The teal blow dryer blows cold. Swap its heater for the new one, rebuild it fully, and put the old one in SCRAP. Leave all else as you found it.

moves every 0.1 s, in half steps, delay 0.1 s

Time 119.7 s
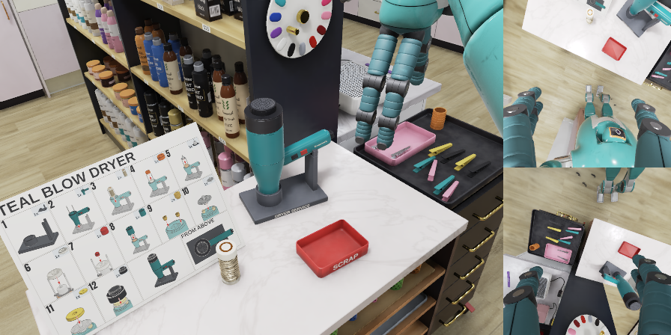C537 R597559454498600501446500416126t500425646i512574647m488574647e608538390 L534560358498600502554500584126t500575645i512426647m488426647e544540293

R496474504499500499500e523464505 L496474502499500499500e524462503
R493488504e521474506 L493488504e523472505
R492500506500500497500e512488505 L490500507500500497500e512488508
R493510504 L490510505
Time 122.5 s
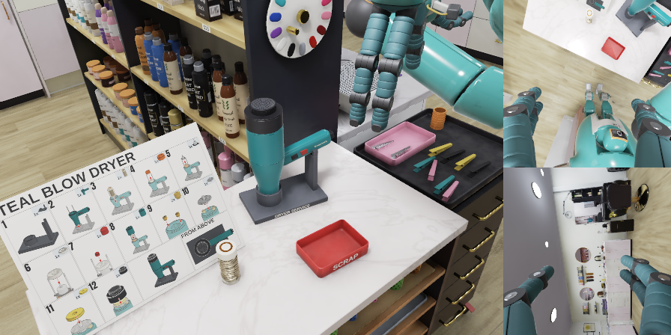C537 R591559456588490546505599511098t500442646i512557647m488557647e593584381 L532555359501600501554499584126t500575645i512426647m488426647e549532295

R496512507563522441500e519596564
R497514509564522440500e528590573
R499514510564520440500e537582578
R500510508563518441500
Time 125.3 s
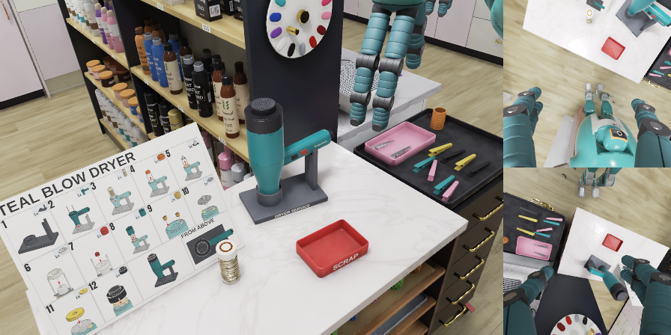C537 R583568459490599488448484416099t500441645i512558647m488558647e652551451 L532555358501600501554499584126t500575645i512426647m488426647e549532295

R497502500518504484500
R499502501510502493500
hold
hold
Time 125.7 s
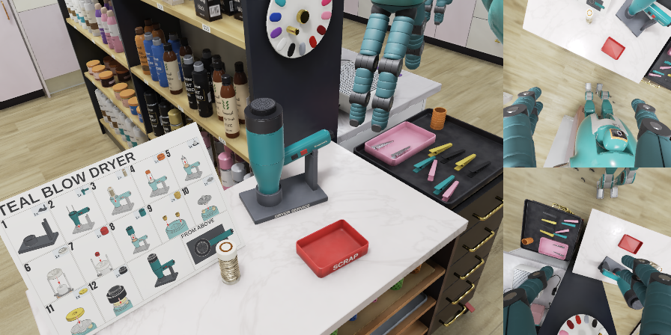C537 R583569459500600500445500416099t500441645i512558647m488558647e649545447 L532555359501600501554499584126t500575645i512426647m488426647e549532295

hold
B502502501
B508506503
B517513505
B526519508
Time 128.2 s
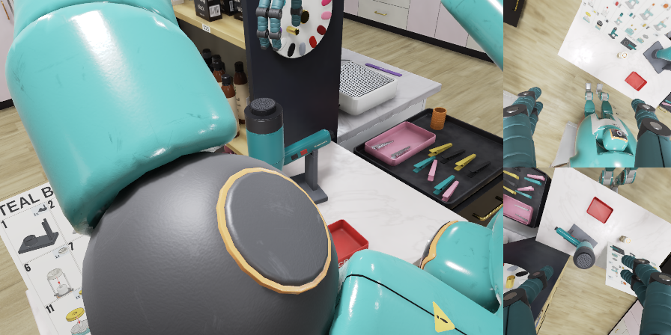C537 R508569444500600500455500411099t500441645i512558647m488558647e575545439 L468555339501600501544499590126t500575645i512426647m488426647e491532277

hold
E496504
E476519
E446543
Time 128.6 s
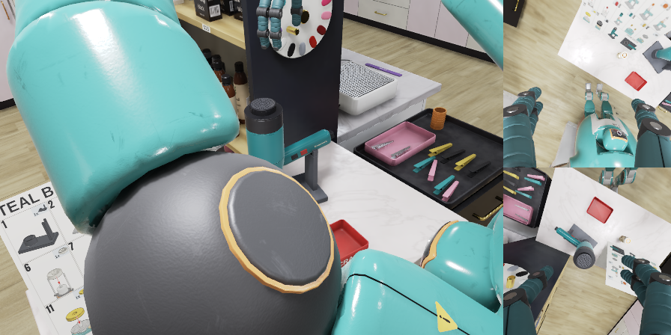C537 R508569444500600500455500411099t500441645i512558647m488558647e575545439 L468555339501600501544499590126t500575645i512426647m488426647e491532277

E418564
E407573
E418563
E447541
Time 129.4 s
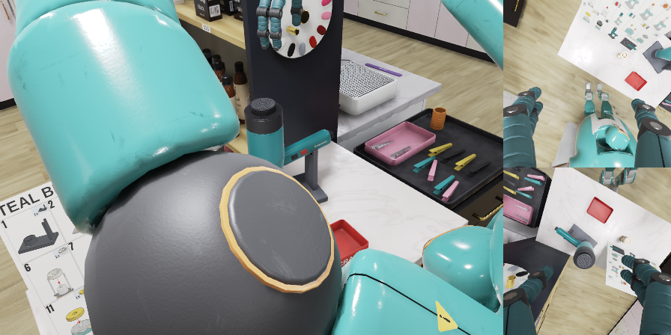C537 R508569444500600500455500411099t500441645i512558647m488558647e575545439 L468555339501600501544499590126t500575645i512426647m488426647e491532277

hold
hold
R493508506500518500500t500503500i500499500m500499500 L503510510502494496500t500495500i500505500m500505500e504496502
R483518515498540499500t500507501i500496501m500496501e494488489 L507524520506488492500t500488500i500512500m500512500e503496499
R471532523498568499500t500501500i500499500m500499500e485484483 L513542538511478485500t500488500i500512500m500512500e501500498
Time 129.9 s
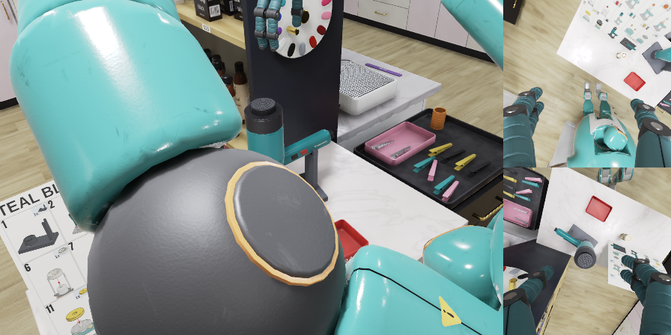C537 R507570445500600500447500415097t500443645i512557647m488557647e574545439 L469556340502600502542497591125t500572646i512429647m488429647e492532277

R464536530500588500500t500505500i500496500m500496500e475496483 L515558552515468480500t500490500i500511500m500511500e492512499
R463540532500592500500t500510500i500492500m500492500 L520568562517462475500t500493500i500511500m500511500e480526501
R466538531500586500500t500498500i500501500m500501500 L520574567520460473500t500495500i500504500m500504500e473536498
R473528524499566502500 L522576567520460473500t500495500i500504500m500504500e470544494
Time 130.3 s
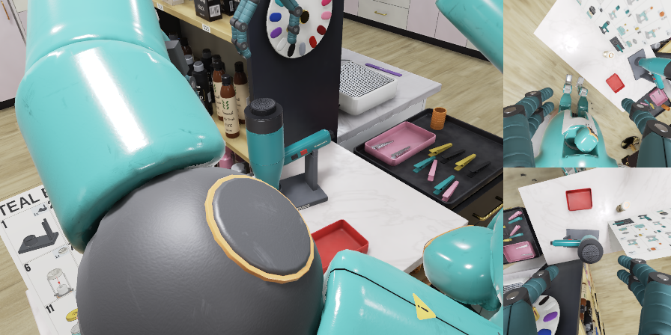C537 R500578451501600500407501463083t500451646i512551647m488551647e569544435 L473569352516598515517483597097t500559646i512444647m488444647e490534278

R484516513499542502500 L525574566520460473500t500498500i500503500m500503500
R493510506500520500500 L525576564520458472500t500486501i500516500m500516500
L525578566520458472500t500498500i500502500m500502500
L524576568520458473500t500494500i500505500m500505500
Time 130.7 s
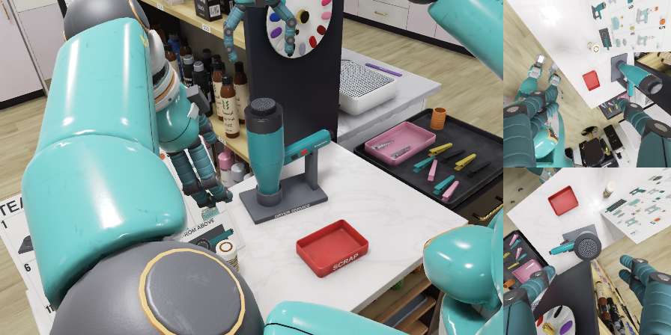C537 R496581454500600500401500489094t500444646i512556647m488556647e565546434 L478586367528589535482469593080t500550647i512453647m488453647e484543277

R500500500500500500500 L524578568520460473500t500504499i500494500m500494500
L525578566520460472500
R500500500 L525578566520458472500
L525576566520458473500e488532514
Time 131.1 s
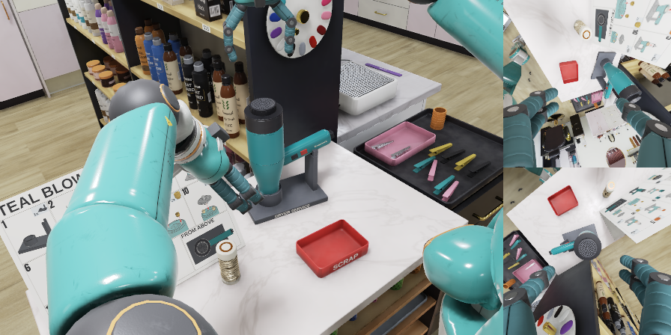C537 R496581454500600500401500490095t500444646i512556647m488556647e565546434 L483602383531577556448464578086t500552646i512449647m488449647e479553276

L527576567520458473500
L526578567520458473500
L526576567520460473500
L528578570520460473500
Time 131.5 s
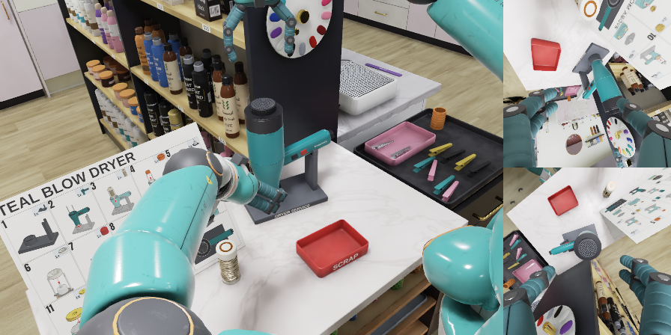C537 R496581454500600500401500489095t500444646i512556647m488556647e565547434 L489618398525562575421469552088t500553646i512448647m488448647e477560281

L528578570519458475500
L526578569519458475500
L526576569519458475500e528536596
L526578569518458473500e528560594
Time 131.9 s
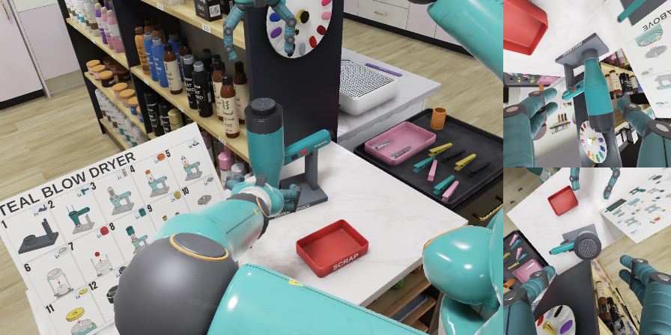C537 R496581454500600500401500490095t500444646i512556647m488556647e565546434 L494635413511546588404482522088t500553646i512448647m488448647e480564298

L524578568517458475500e534574590
L519574570515466480500e539584579
L513562573512476487500e540584566
L506550565507488494500e538572550
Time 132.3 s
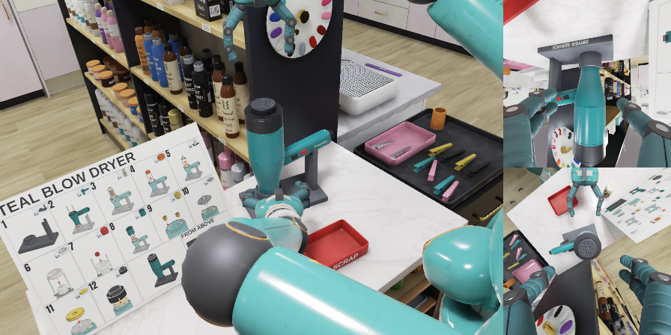C537 R496581454500600500401500489095t500444646i512556647m488556647e564546434 L498649426495536593400497496088t500553646i512448647m488448647e487580316

L500540554
L497522540
L499518523
L499508513
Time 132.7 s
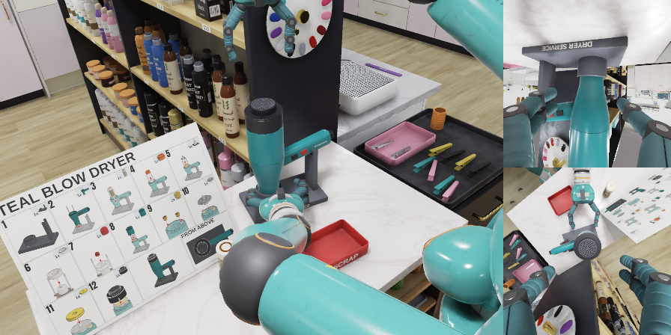C537 R496581454500600500401500490095t500444646i512556647m488556647e565546434 L498658438491534594400500490088t500553646i512448647m488448647e493593325

hold
hold
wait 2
R498510499t500503500i500499500m500499500 L498502510t500493500i500504500m500504500
R498520499t500509500i500494500m500494500 L493504521
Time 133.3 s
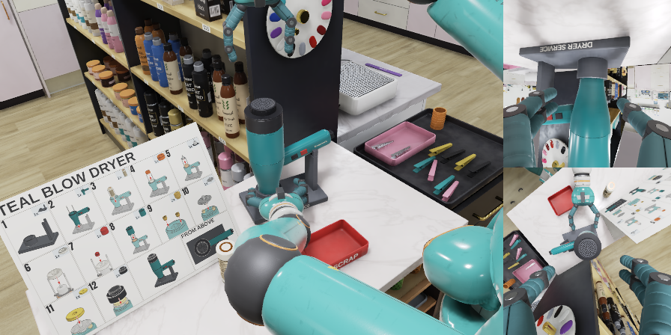C537 R496581454500600500401500489095t500444646i512556647m488556647e565546434 L498659439491534594400500490088t500553646i512448647m488448647e494594325

R500534500t500504500i500498500m500498500 L491508537
R500546500t500497500i500501500m500501500 L488510549t500499500i500504500m500504500
R500562500 L491512548
R499574502 L490508539t500499500
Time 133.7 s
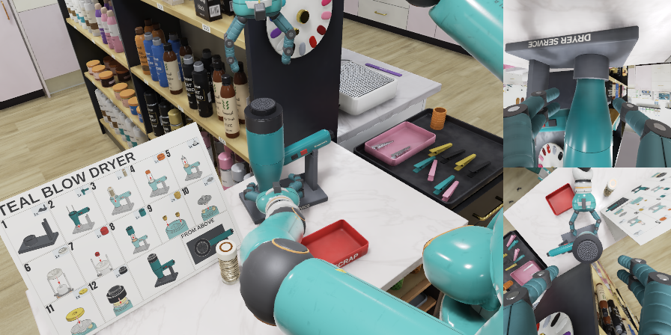C537 R496588454500600500401500489088t500448646i512553647m488553647e566549437 L496660447491534594400500490078t500547646i512452647m488452647e499601329

R500580500 L493504527t500498500i500503500m500503500
R500582500 L495504517t500483498i500514499m500514499
R500572500 Lt500496500i500504500m500504500
R500562500 Lt500504500i500497500m500497500
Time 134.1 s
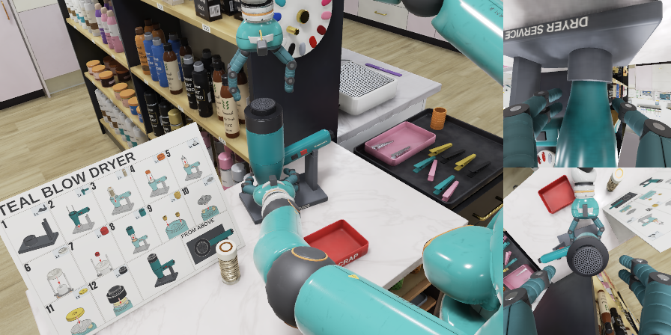C537 R496605454500600500401500490093t500444646i512555647m488555647e570555442 L495662453491534593400500490067t500542646i512458647m488458647e506608332

R500544500 Lt500509500i500493500m500493500
R500530500 L500500500
R500514500 Lt500502500
hold
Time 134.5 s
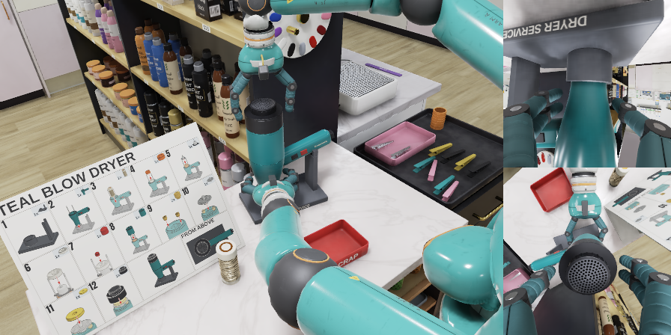C537 R496615454500600500401500490093t500444646i512555647m488555647e570559444 L494662453491534594400500490073t500546645i512456647m488456647e506608332

hold
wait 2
R498500499t500509500i500493500m500493500 L499500502t500491500i500508500m500508500
Rt500513500i500489500m500489500 Lt500488500i500512500m500512500
R497500501499498502500i500489500m500489500 Lt500488500i500512500m500512500
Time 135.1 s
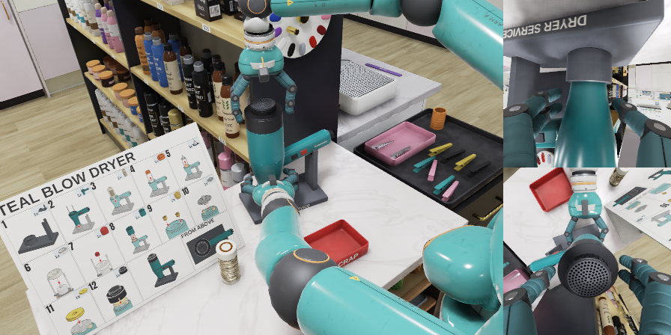C537 R496616454500600500401500490093t500444646i512555647m488555647e570560444 L494662453491534594400500490074t500546646i512456647m488456647e506609332

Rt500496500i500489500m500489500 L498500499t500488500i500512500m500512500
Rt500501500i500497500m500498500 Lt500496499i500502499m500503499
R497500501502498501500t500514499i500492499m500492499 Lt500486497i500508498m500512498
Rt500528497i500486499m500486499 L497500501t500476493i500516496m500521495
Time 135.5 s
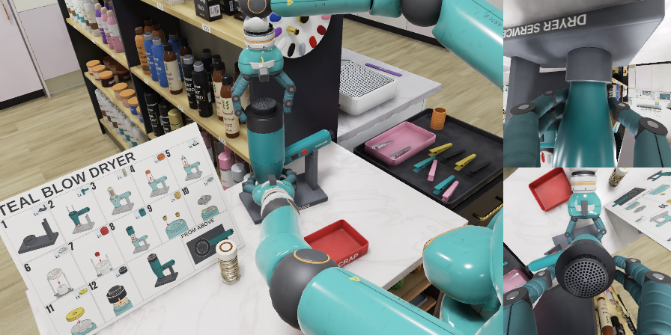C537 R496616454500600500401500489079t500448646i512544647m488544647e571560444 L494662454491534594400500490054t500536646i512467647m488464647e506609332

R500500500500494500500t500529496i500482498m500482498 Lt500473491i500519495m500523494
R500500500500476500500t500531495i500477497m500477497 Lt500472491i500521495m500525494
R500500500500452500500i500476497
R500500500502420501500
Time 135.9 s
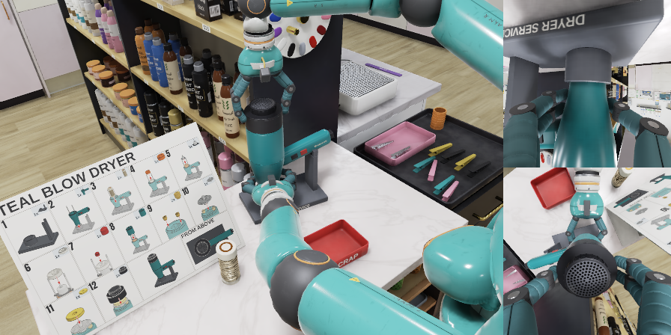C537 R496616454500600500402500481075t500452645i512545647m488545647e570560444 L494662454491534593400500490052t500535645i512468646m488464647e506609332

R500500500502396501500
R500500500503386499500
R500500500503384499500e498502499
R500500500503384499500
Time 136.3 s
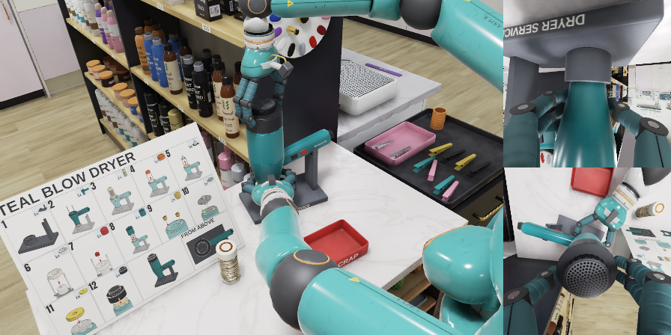C537 R496616454500600500437500422075t500453645i512545647m488545647e570562444 L494662454491534593400500490052t500535645i512468646m488464647e506609332

R499498502503384499500
R499500502503384499500
R500500500503386499500
R500498500504386500500
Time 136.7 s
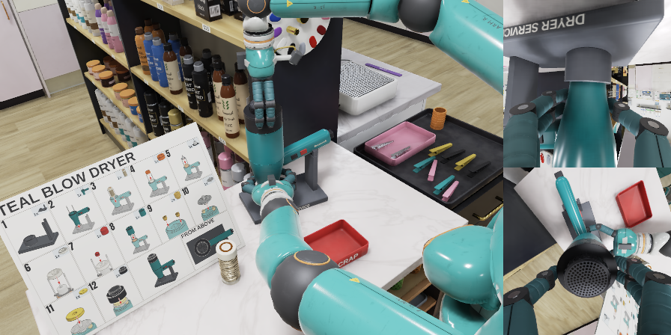C537 R496616454500600499518499402075t500453645i512545647m488545647e570563445 L494662454491534594400500490052t500535645i512468646m488464647e507609332

R500500500504384502500
R500500500504384502500
R499500502504384502500
R498500499504384502500
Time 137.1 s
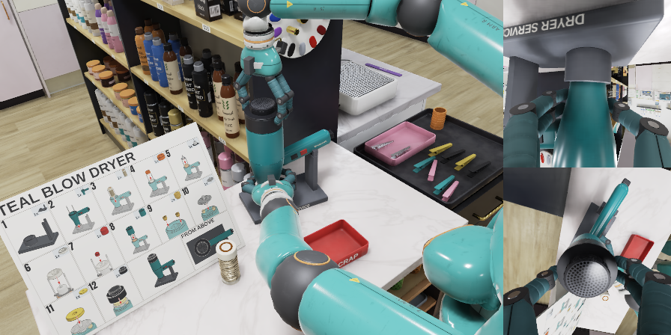C537 R496616454500600499586499449075t500453645i512545647m488545647e570565445 L494662454491534594400500490052t500535645i512468646m488464647e507609332

R498500499504384502500
R500500500502384501500e504498502
R500500500501386503500
R500500500501386503500
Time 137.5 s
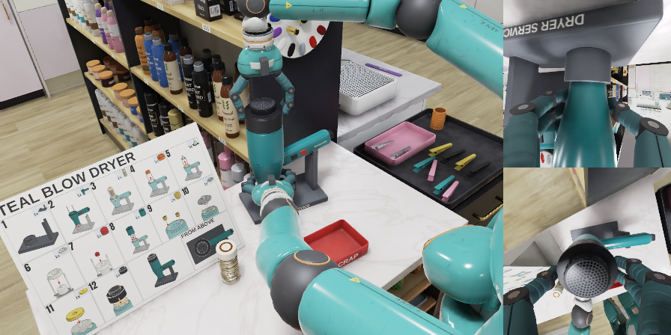C537 R496616454501600500595499532075t500453645i512545647m488545647e569565445 L494662454491534594400500490052t500535645i512468646m488464647e506609332

R500500500501384503500
R498500499502384501500
R500500500502386501500
R500500500500386500500
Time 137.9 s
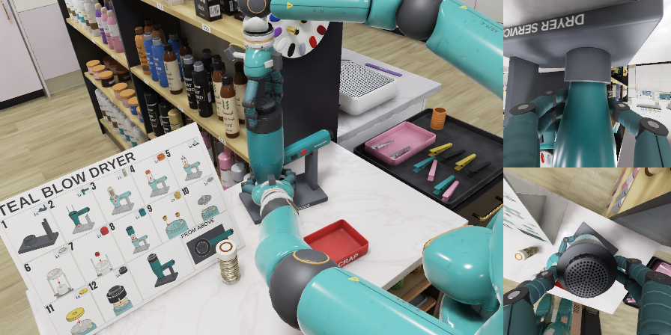C537 R496616454500600500547500588075t500453645i512545647m488545647e570566446 L494662454491534593400500490052t500535645i512468646m488464647e506609332

R500500500500384500500
R500500500502384501500
R500500500502384501500
R500500500503386499500
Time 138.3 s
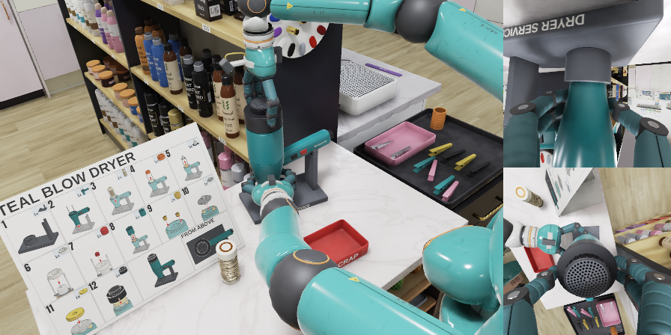C537 R496616454500600500454500589075t500453645i512545647m488545647e570568446 L494662454491534593400500490052t500535645i512468646m488464647e506609332

R500500500503392499500
R500500500500432500500e503494499
R500500500500474500500
hold
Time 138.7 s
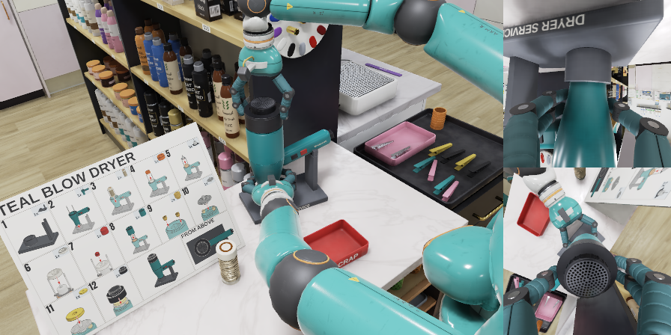C537 R496616454500600500407500538075t500453645i512545647m488545647e570568446 L494662454491534594400500490052t500535645i512468646m488464647e506609332

R500500500
Rt500523497i500482498m500482498
Rt500508500i500494500m500494500
R500500500499502502500t500499500i500501500m500501500
Rt500498500i500502500m500502500
